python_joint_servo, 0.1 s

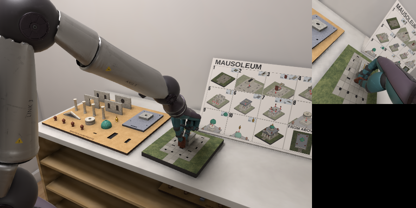R joints 41 17 17 106 18 22 -34, 535 -178 62, 3 -1 -100, 99 -13 3, 0, tips 15 38 124, 24 52 126, 7 54 125, -10 43 56, -22 42 51. Torso joints 520. Base. Camera -121 -458 486, 79 46 -40, 50 -86 0
arm.servo_j([0.708, 0.294, 0.288, 1.846, 0.321, 0.379, -0.591])
arm.gripper.move(0.000)
arm.move_thumb(0.015, 0.038, 0.124)
arm.move_index(0.024, 0.052, 0.126)
arm.move_middle(0.007, 0.054, 0.125)
arm.move_ring(-0.010, 0.043, 0.056)
arm.move_little(-0.022, 0.042, 0.051)
torso.move(0.520)
base.move(0.000, 0.000, 0.000)

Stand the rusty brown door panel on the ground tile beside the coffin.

arm.servo_j([0.710, 0.301, 0.291, 1.851, 0.324, 0.369, -0.597])
arm.move_thumb(0.017, 0.052, 0.119)
arm.move_index(0.022, 0.044, 0.123)
arm.move_middle(0.006, 0.048, 0.122)
arm.move_ring(-0.010, 0.043, 0.055)
arm.move_little(-0.021, 0.041, 0.051)
